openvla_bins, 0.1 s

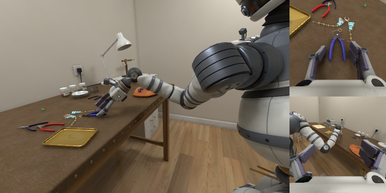R 377 -226 659, -94 28 -18, -29 -43 85, 120. L -211 61 624, -72 68 15, -26 -46 85, 70. Camera 260, -6 -95 -30

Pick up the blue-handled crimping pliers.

128 128 128 128 128 128 255 128 128 128 128 128 128 148
